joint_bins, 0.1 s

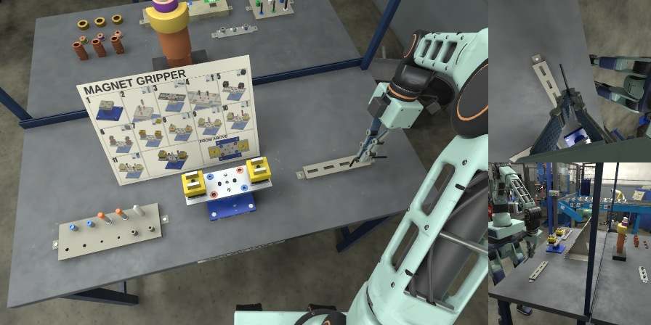R joints 28 43 10 87 -5 71 64, 468 -161 132, -30 15 -94, -94 -18 27, 3. Torso joints 431. Base. Camera 87 145 824, 46 1 -89, 1 -100 0

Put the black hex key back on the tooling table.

129 141 119 110 131 137 144 0 128 128 128 128
